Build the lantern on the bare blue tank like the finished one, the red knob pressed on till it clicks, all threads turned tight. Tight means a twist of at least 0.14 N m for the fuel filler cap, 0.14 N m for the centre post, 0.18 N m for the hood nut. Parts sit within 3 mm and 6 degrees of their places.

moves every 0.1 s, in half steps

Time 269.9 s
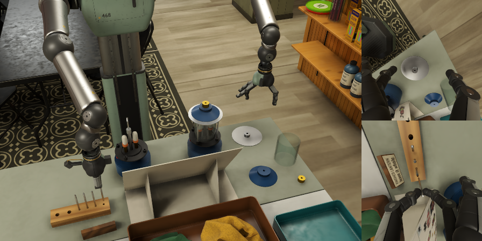C539 R418750471498599510480490597001t500490645i523583642m500509647r477589640e389647527 L582751594500600501593500462106t500563645i523398629m500439647r477399631e569639654

R522452557500458500500r500498501
R529454573502446500500r500494503
R532462579502440500500
R533468582502438500500
R533472582502438500500
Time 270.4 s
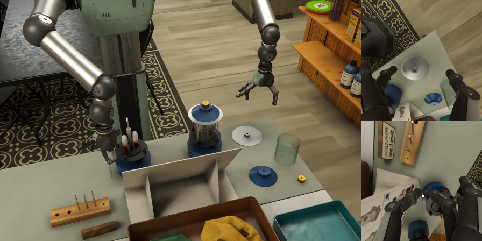C539 R426737490493599508435489575001t500490645i523582643m500509647r477584642e380630525 L582751594500600501593500462106t500563645i523398629m500439647r477399631e569639654

R532474579500440498500
R527478572500446498500
R521482561502456500500
R516488542502468500500
R511492529502480500500
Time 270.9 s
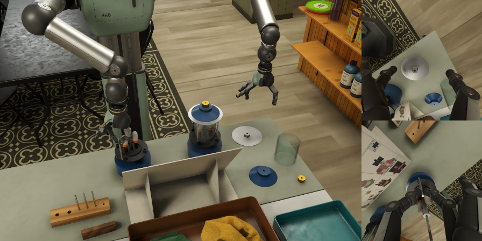C539 R434732507490599504408489538001t500490645i523582643m500509647r477583642e382622526 L582751594500600501592500462106t500563645i523398629m500439647r477399631e569639654

R505496515500488498500
R500498508500494498500
R497500504
hold
hold
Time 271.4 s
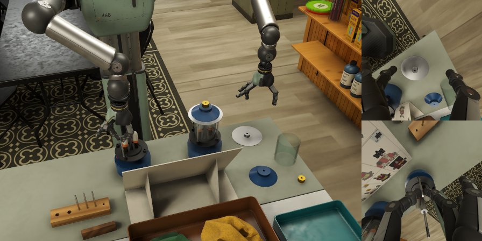C539 R435731508490599504406490533001t500490645i523582643m500509647r477583642e382621526 L582751594500600501592500462106t500563645i523398629m500439647r477399631e569639654

hold
hold
hold
hold
R498502500
hold
